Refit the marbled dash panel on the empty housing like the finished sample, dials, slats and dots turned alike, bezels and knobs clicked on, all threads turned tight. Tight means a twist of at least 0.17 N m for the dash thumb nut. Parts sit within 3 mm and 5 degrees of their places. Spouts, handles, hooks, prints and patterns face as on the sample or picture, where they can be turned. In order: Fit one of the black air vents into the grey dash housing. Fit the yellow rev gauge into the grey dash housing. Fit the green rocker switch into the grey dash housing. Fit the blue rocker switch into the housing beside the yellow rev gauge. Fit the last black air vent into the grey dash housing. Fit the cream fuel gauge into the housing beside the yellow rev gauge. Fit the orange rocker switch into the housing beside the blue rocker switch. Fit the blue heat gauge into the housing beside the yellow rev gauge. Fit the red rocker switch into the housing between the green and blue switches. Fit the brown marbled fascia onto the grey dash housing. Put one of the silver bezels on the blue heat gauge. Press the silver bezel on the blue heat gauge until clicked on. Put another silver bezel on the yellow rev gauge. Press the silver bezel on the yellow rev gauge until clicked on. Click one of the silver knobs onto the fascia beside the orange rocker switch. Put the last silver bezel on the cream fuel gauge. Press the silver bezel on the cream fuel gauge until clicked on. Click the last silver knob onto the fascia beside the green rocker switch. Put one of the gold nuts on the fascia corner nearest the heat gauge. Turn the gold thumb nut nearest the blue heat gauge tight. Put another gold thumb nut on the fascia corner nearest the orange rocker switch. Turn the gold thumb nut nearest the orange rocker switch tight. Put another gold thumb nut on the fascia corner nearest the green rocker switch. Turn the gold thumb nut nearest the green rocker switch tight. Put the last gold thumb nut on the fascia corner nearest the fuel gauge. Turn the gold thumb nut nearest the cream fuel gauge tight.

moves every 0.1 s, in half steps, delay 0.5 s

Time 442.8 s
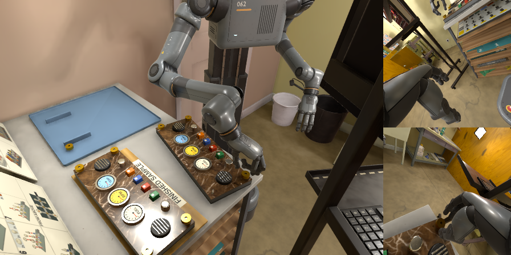C536 R546644393500600500593500464034t516521623i526572625m506572624r487540567e477605474 L631672494499600500527500596079t517502623i528406624m506405625r483404621e613594595

R500510500500492500500
R502520498500476500500
R502516498500442500500
R500506498500410500500
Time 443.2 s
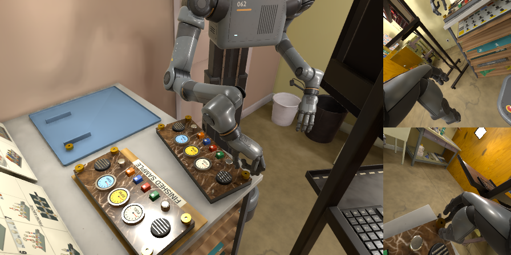C536 R546644393500600500593500464034t516521623i526572625m506572624r487540567e488611479 L632672494499600500527500596079t517502623i528406624m506405625r483404621e613594595

R500498498500394500500
R500498498500390498500e538440410
R502498498500390498500
R504498501500390500500
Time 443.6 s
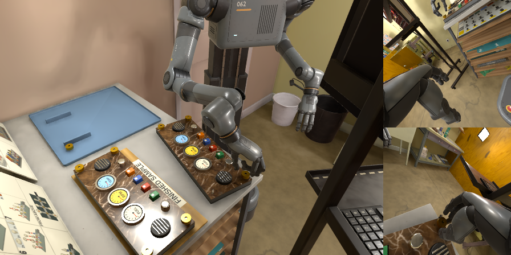C536 R546646393500600500596500472034t516521623i526572625m506572624r487540567e488610477 L631672494499600500527500596079t517502623i528406624m506405625r483404621e613594595

R504496501500390500500e559426427
R504498501500390500500e554416432
R500498498500392502500e553416444
R498498498500394502500e552430460
